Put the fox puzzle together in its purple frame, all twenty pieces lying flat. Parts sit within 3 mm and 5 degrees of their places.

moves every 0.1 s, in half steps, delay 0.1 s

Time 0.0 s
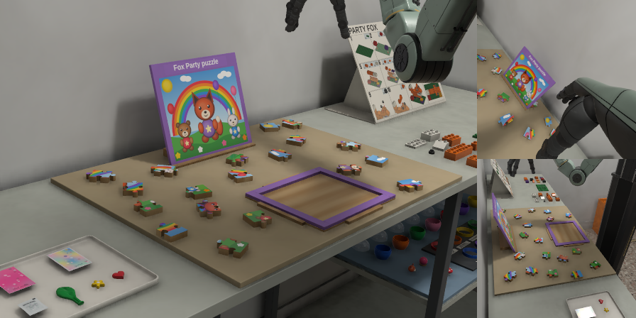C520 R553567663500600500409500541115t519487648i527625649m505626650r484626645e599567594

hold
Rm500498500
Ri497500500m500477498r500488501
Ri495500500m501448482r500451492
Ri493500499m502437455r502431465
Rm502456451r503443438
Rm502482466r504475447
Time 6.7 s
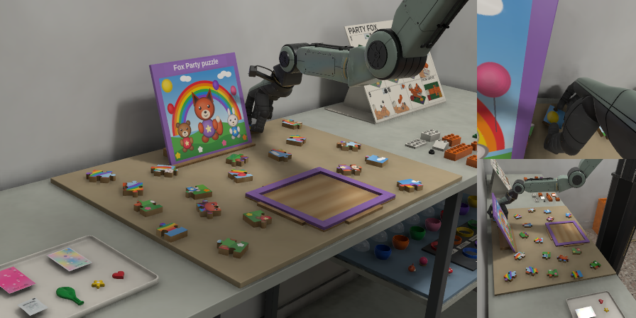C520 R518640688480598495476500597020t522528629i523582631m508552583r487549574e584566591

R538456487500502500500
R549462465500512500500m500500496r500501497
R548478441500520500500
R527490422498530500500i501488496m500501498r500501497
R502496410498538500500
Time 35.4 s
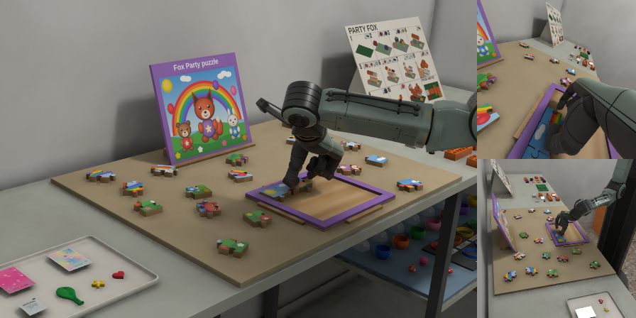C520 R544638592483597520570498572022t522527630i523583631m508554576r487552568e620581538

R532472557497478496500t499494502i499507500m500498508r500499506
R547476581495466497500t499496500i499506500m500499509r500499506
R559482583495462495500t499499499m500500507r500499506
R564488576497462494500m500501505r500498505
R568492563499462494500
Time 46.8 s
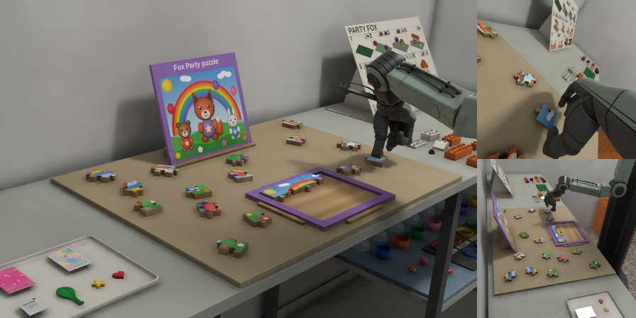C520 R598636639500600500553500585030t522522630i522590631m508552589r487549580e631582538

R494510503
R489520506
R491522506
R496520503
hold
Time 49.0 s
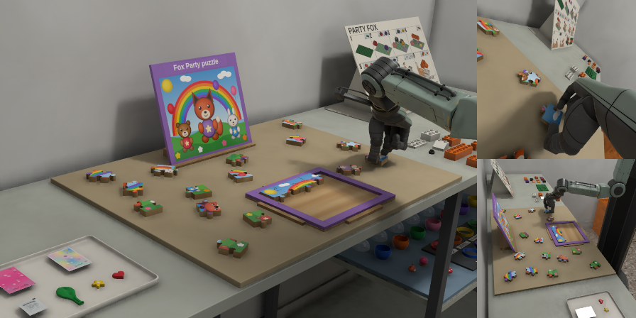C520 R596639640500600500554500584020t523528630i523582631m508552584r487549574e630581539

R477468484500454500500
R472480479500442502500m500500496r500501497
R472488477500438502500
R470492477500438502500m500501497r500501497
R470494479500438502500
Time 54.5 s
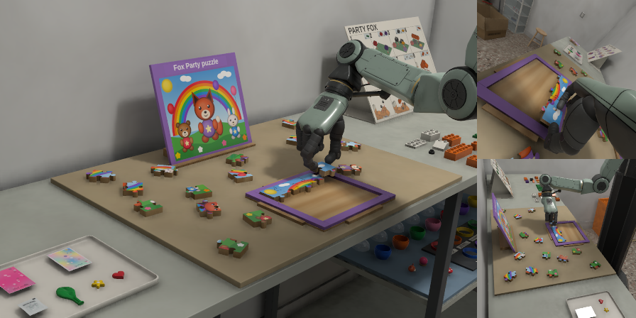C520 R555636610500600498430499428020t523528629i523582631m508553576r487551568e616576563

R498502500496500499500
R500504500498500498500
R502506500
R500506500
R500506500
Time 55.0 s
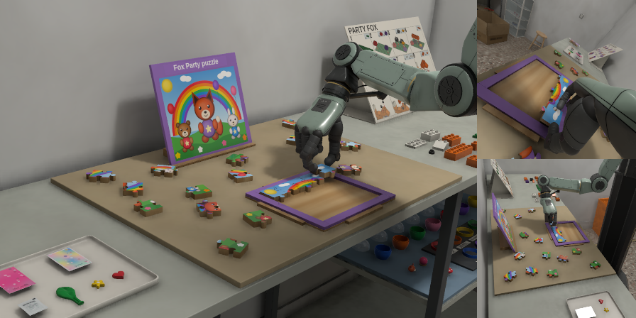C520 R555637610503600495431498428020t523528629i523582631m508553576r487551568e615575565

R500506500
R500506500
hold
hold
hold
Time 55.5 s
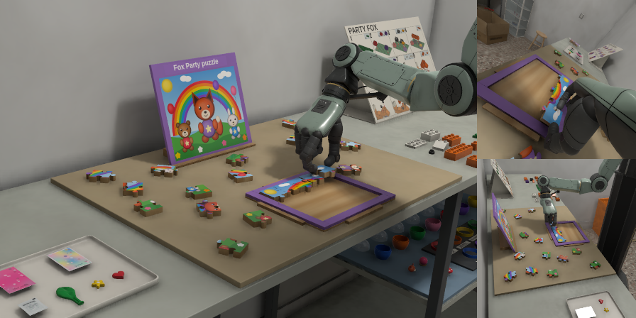C520 R555637610502600495431498428020t523528629i523582631m508553576r487551568e615575565

R500502498
R500498498
R500494500
R500490500
R502492498505500505500
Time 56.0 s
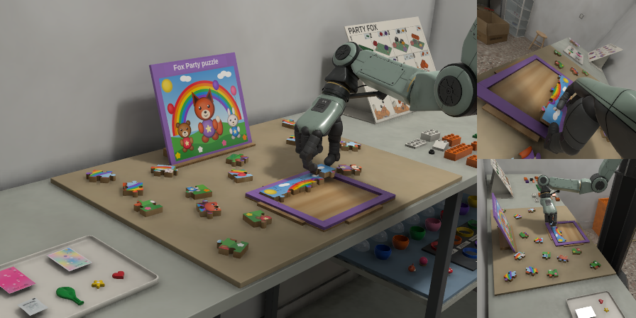C520 R555637610503600495431498428020t523528629i523582631m508553576r487551568e615575565

R502496498508500509500
R502498498
R500498500502500502500
hold
hold
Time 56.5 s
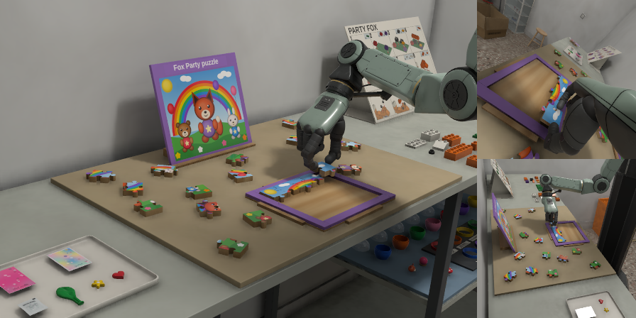C520 R555636610498600499431498428020t523528629i523582631m508553576r487551568e617577563

R500502500495500497500
R500504500495500495500
R500502500495500495500
R500502502
R498504502
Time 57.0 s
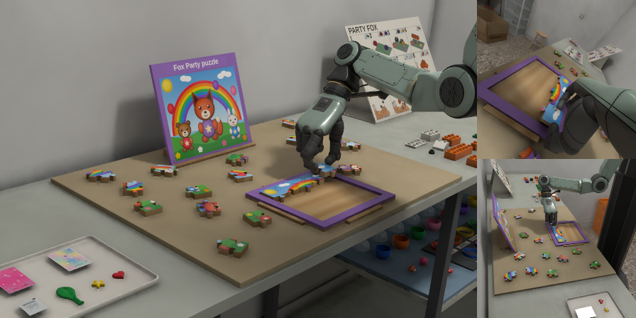C520 R555636610502600495431498428020t523528629i523582631m508553576r487551568e615576564

R500506500
R500506498
R500506498
R500504500
R500504500
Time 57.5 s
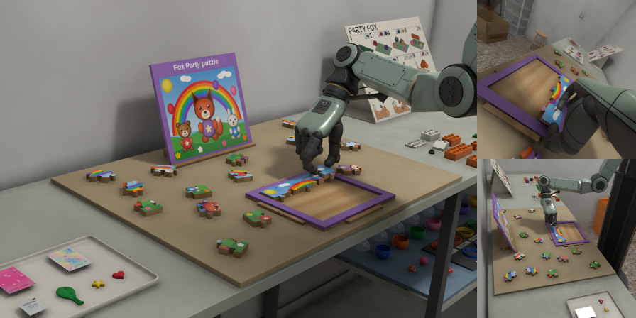C520 R555638610502600495431498428020t523528629i523582631m508553576r487551568e615576565

hold
hold
hold
R500502498500500498500
R499504496
hold
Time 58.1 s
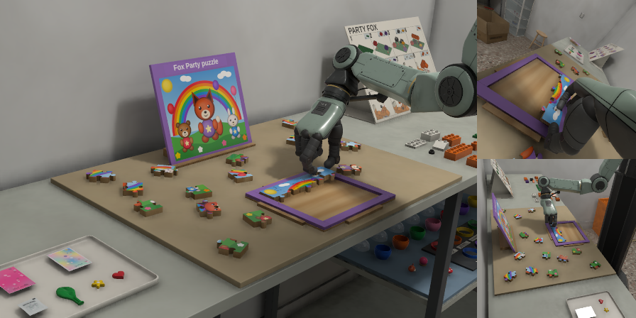C520 R555639610503600495431498428020t523528629i523582631m508553576r487551568e615576565

R500504500
hold
R500502502
hold
hold
hold
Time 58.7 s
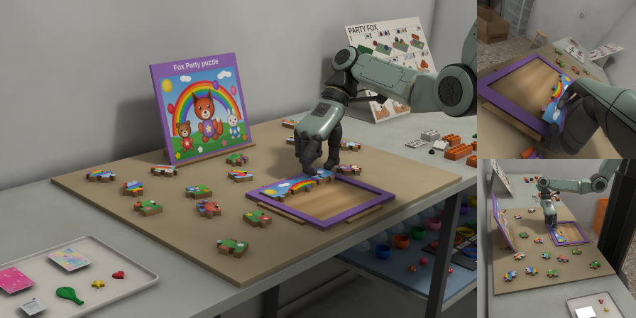C520 R555639610503600495431498428020t523528629i523582631m508553576r487551568e615575565

R500498500t500506498i501494498
Rt499500500i500499500
R500496500t500499500i500501500
R498492500
R492482499t501498500i500502500
R480474500500502500500t500496500i499505500m500499505r500499505
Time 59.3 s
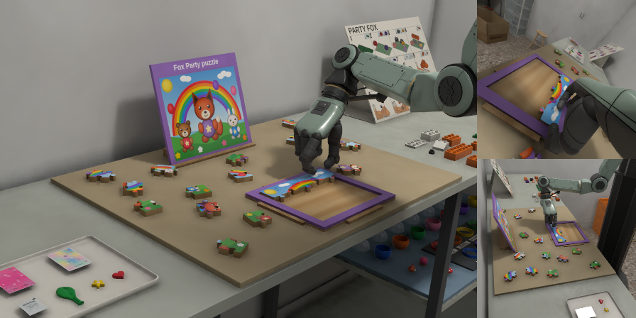C520 R554638610503600495431498428022t523527629i523583631m508553576r487551568e615575565

R453470498500508500500t499494502i499507500m500498508r500499506
R426472495502514502500t499496500i499505499m500499509r500499507
R408480494502516502500t499499499m500501507r500499506
R402490495502518502500m500501505r500499505
R398496496505518503500
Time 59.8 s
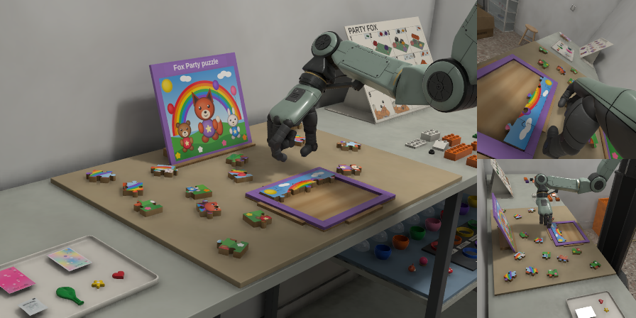C520 R536631609502600496423499436030t522522629i522590631m508552587r487549577e609574567

R400502495505518503500r500500502
R406508494503518504500m500500501
R416514494503516504500
R440522496505510503500
R467526500503506504500
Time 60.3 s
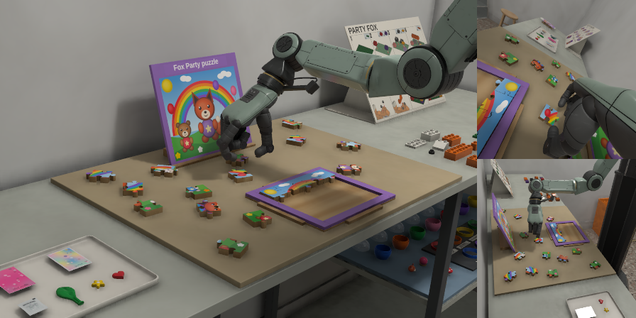C520 R511633608501600499414500448030t522522629i522590631m508552589r487549580e597569570

R488516500
hold
R500500500
hold
R500504498
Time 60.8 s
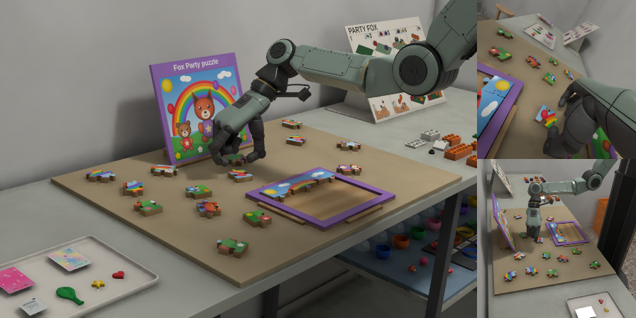C520 R508636608500600500414500450030t522522629i522590631m508552590r487549580e595567570

R503512493
R506520489
R505522491
R501518496
R502512500
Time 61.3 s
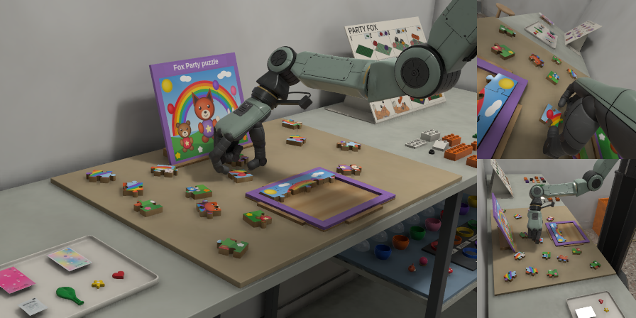C520 R509640606500600500414500450030t522522629i522590631m508552590r487549580e595568569

hold
hold
R500498500
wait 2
Rt501503500i500497500
Rt501505500i500495500
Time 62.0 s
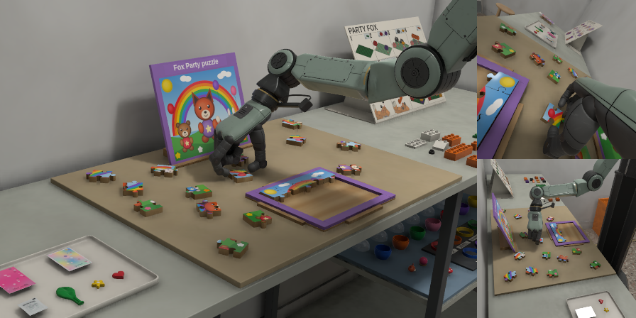C520 R509641606500600500414500450030t522522629i522590631m508552590r487549580e595568569

Ri500495500
Rt500503500i501495500
Rt500503500i501495500
Rt500503500i501495500
Rt500500499i500498499
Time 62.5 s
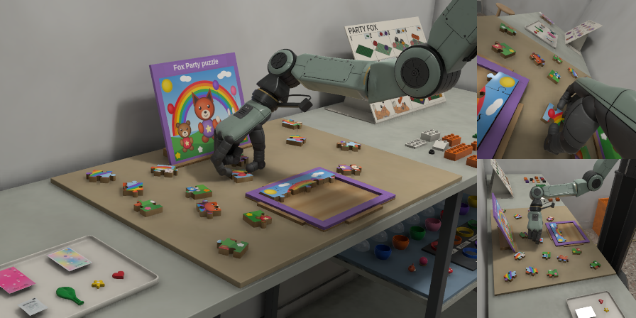C520 R509641606500600500414500450021t522528629i523583631m508552590r487549580e595568569

Rt500504498i500495498m500500497r500500498
Rt501509497i501491496m500499496r500500496
Rt501511497i502490496m500500496
R500494500t501512496i502488496m500500496r500500496
R500482500m500500496r500500497
R503468493500506500500m500500496r500500497
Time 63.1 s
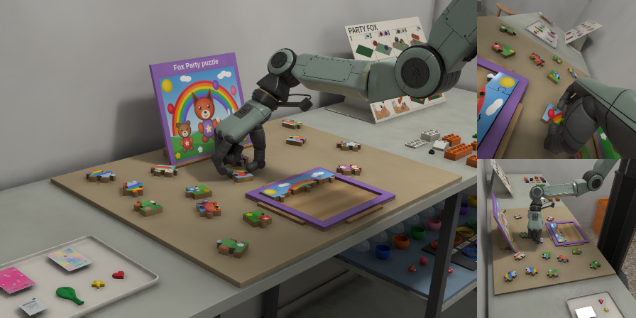C520 R509641607500600500414500450020t523528629i523582631m508552585r487549575e595568569

R513456483500518500500i502488495m500500496r500501497
R524452473500530500500
R530458464498538498500m500500496r500501497
R534466460498544498500
R535468455498548500500m500501498r500501497
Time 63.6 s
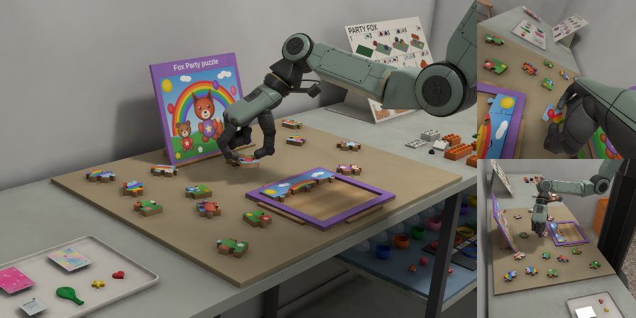C520 R514630601500600500405500469020t523528630i523582631m508552578r487550571e605575559

R538466453498552500500
R540464450498554500500
R542462448498556500500
R542464450498556500500
R542464450498554500500
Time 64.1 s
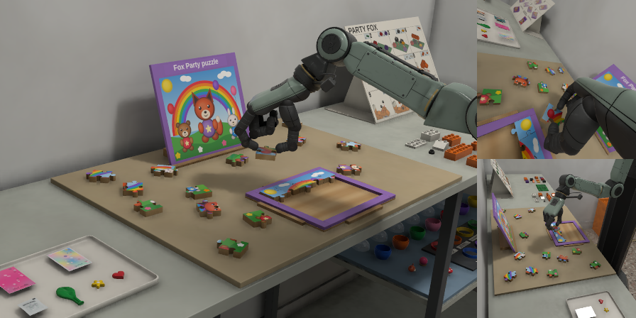C520 R524620588498600498402499519020t523528630i523582631m508553576r487551568e625581541

R540466452498552498500
R538466453498552498500
R532470460498544500500
R525478471500534500500
R515488483500520498500
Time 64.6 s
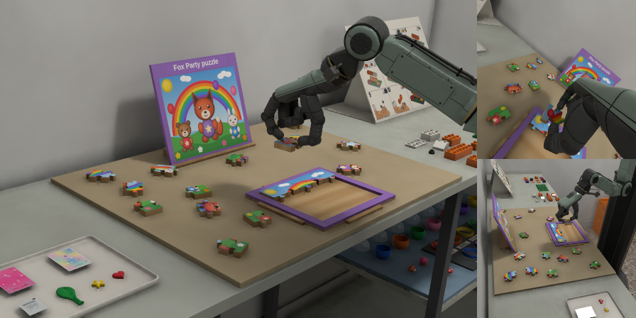C520 R535610576496600498422498563020t523528630i523582631m508553576r487551568e639581532

R505496493500508498500
hold
hold
hold
R500504500
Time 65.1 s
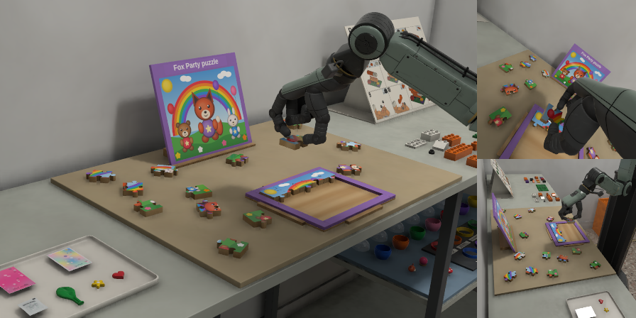C520 R537608573497600498429499570020t523528630i523582631m508553576r487551568e641581533

R500518500e500518500
R500534500e500536500
R500544500e502544500
R500550500e504542499
R500548500e504540499
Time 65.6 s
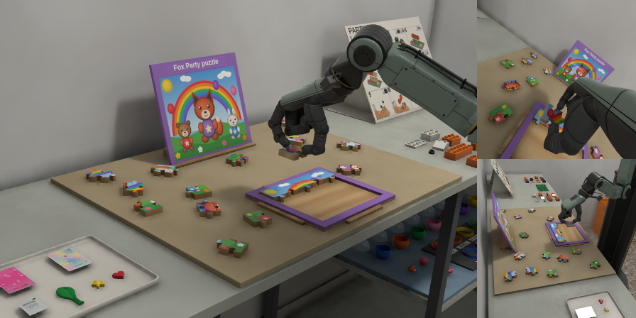C520 R537615573497600498429499570020t523528630i523582631m508553576r487551568e641587533

R500542500e502538500
R500536500e500538500
R500536500e500540500
R500532500e498540500
R500518500e496532501
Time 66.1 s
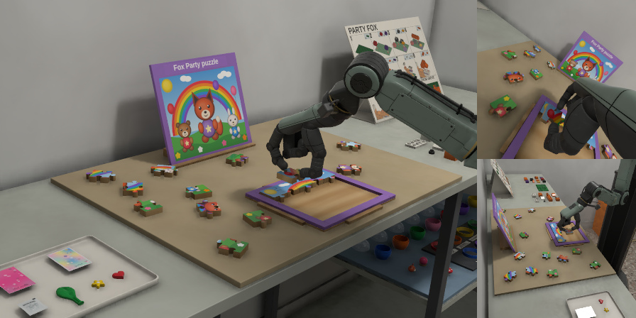C520 R537627573497600498429499570020t523528630i523582631m508553576r487551568e641598532

hold
hold
hold
hold
R500502500
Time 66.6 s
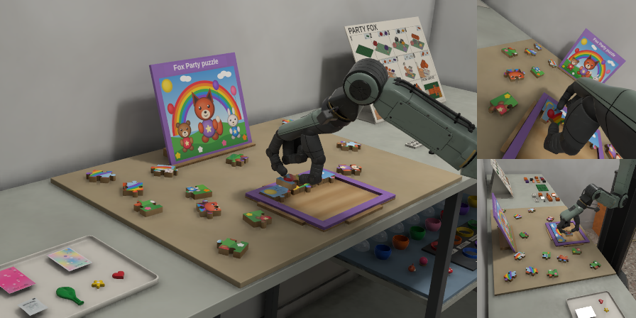C520 R537629573497600498429499570020t523528630i523582631m508553576r487551568e641602533

R500512500
R500524500
R500528500
R502524500
R502514500
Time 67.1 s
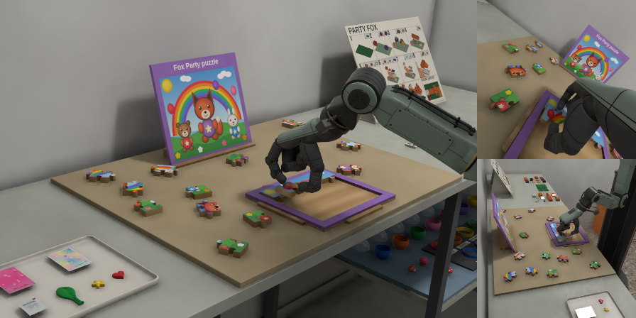C520 R537634573497600498428499570020t523528630i523582631m508553576r487551568e642602532

hold
hold
hold
R498504498
R496506499
R498506500
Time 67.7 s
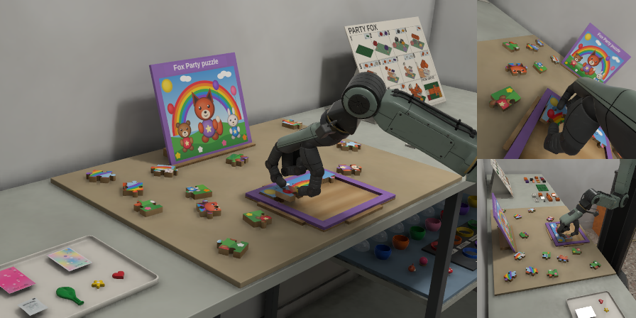C520 R537636573497600498429499570020t523528630i523582631m508553576r487551568e643602532

R500506500
R500506500498500500500
R500506500
R500504500
R500504500
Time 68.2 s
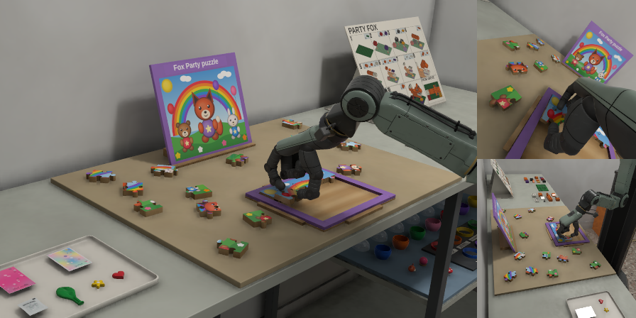C520 R536638573497600497428500570020t523528630i523582631m508553576r487551568e643602532

hold
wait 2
R502502500
R502504502
R500504502
R500504500
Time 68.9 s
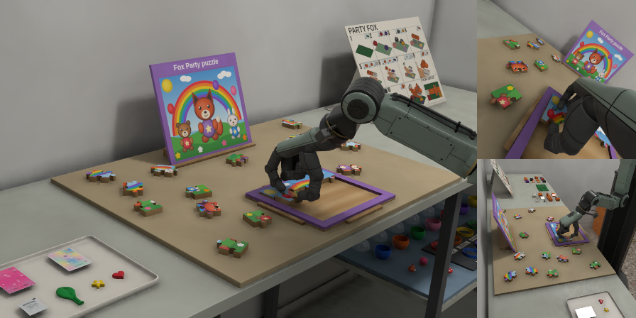C520 R537639573497600497429500570020t523528630i523582631m508553576r487551568e643602532

hold
R500502498
hold
hold
hold
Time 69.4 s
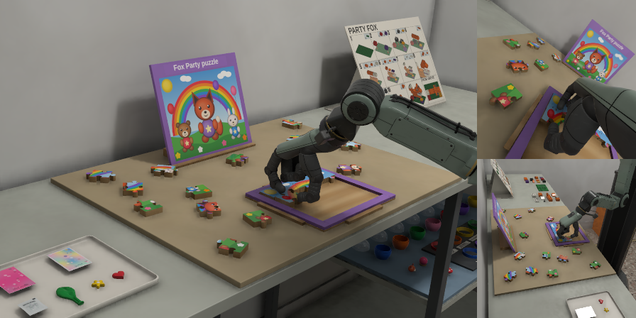C520 R537639573497600497429499570020t523528630i523582631m508553576r487551568e643602532

Rt500506498i501494498
R500498500t501500500i500499500
R500496500t500499500i500501500
R499492504
R500480514t500498500i500502500
R504468532502500498500t499496500i499505500m500499506r500498505
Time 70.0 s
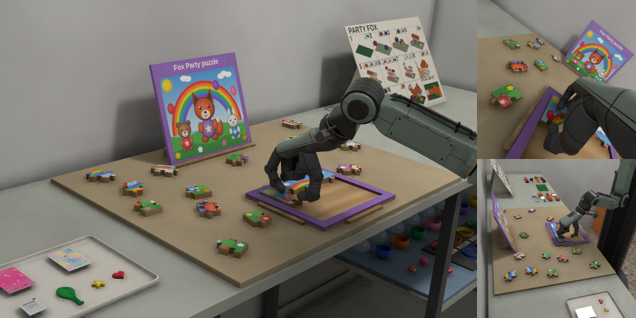C520 R537638573497600497428499570022t523527630i523583631m508553576r487551568e643602532

R505466564504498497500t499494501i499507499m500498508r500497507
R509474596504498497500t499497500m500499509r500498508
R510484614503498495500m500501507r500500506
R511494618505498495500i500501500r500500504
R511498620507498495500r500500503
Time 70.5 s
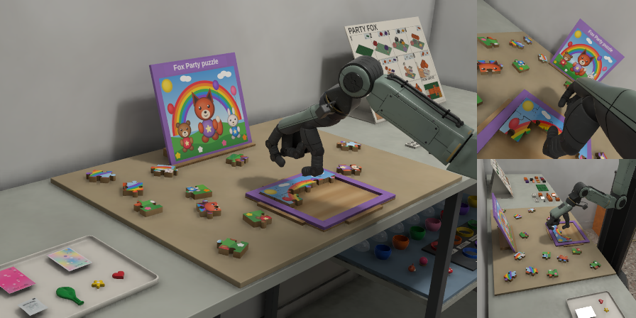C520 R539631594499600499427500569030t522522630i522590630m508552587r487548577e634603534

R511498618507498495500m500500501
R511498618506498497500
R511500620506498497500
R511500620507498495500
R511500618507498495500
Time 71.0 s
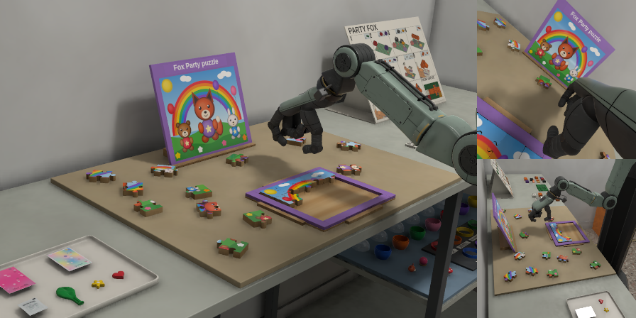C520 R542631627503600503426500567030t522522630i522590630m508552589r487548580e621601548

R511500618508498497500
R511500618508498497500
R511500618508498497500
R509500618508498497500
R509500618507498495500
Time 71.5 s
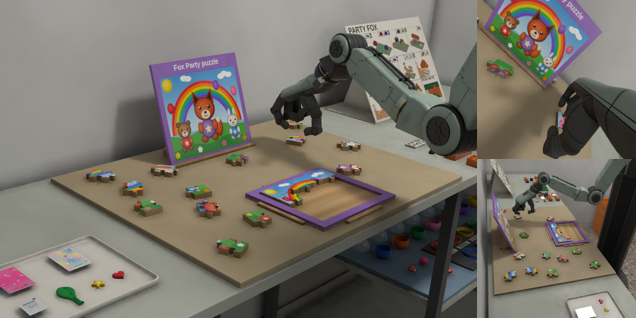C520 R546631661507599508424500565030t522522630i522590630m508552589r487548580e612595569

R508498616508498497500
R509498610508498497500
R510500604506498497500
R506504592506498499500
R504506579506498499500
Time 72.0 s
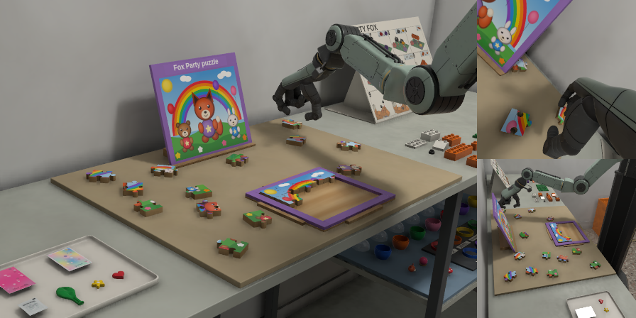C520 R549631693511599512422501563030t522522630i522590630m508552589r487548580e606581592

R504508570506498497500
R502514559506498499500
R500526545
R501524526504500499500
R497512509
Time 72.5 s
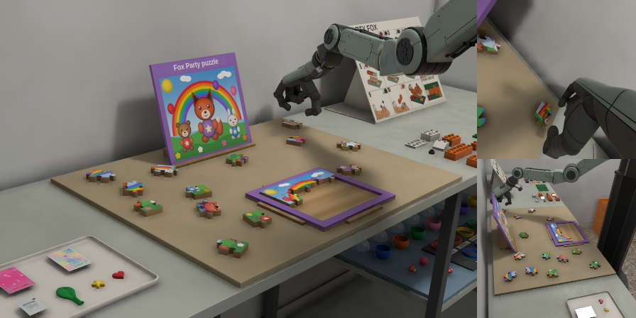C520 R551635711512598515421500562030t522522630i522590630m508552589r487548580e603565609

hold
hold
R500500498
hold
R498502498
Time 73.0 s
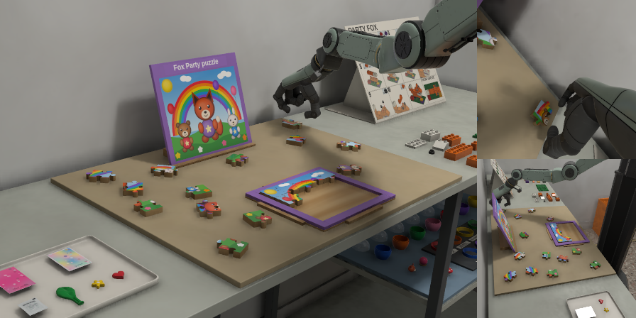C520 R551636712513598517421500562030t522522630i522590630m508552589r487548580e602564610

R495510495
R492520489
R494524491
R497518496
R500508500
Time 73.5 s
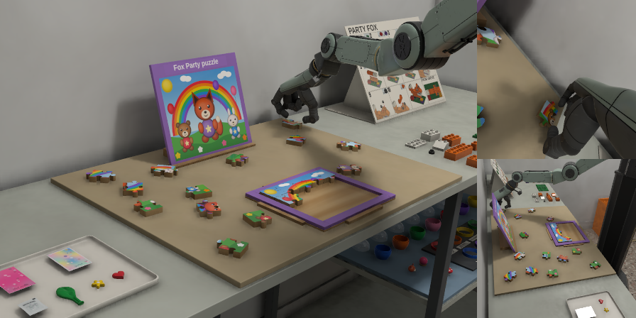C520 R550640711513598517421500562030t522522630i522590630m508552589r487548580e602564609

hold
hold
hold
Rt500502499i500498500
Rt500505499i500495500
hold
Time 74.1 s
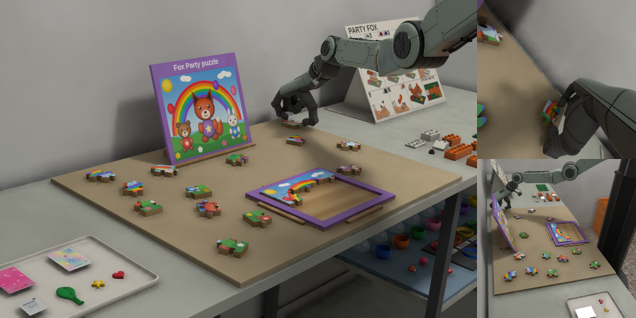C520 R550641711513598517421500562029t522523629i522590630m508552589r487548580e602564609

Rt500504500i500495500
Rt500503500i500495500
Rt500503500i500495500
Rt500499500i500499500
Rt501502498i501496498m500500499r500500499
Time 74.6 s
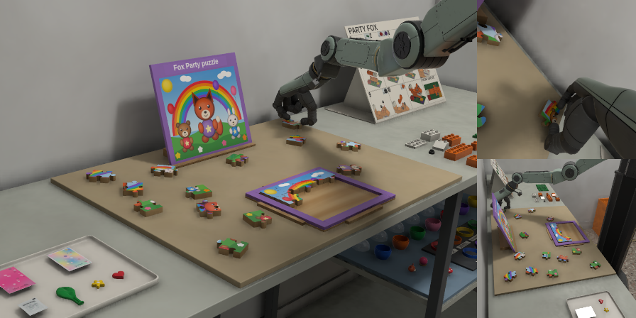C520 R550641711513598517421499562020t522528629i523583631m508552589r487548580e602564609

Rt501507497i501493497m500500496r500500496
Rt501511497i502490496
R500498500m500500496r500500496
R498486500t501511496i502488496m500500496r500500497
R499472496m500500496r500500497
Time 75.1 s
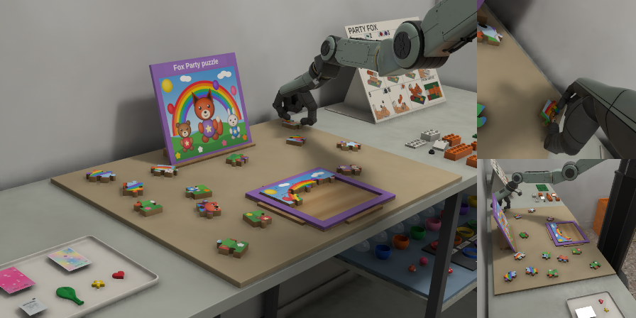C520 R550641711513598517421500562020t522528629i523582630m508552585r487548575e602564609

R499468480m500500496r500501497
R500470465
R499472458t500511496m500500496r500501497
R498478443498502500500
R498488429m500501497r500501497
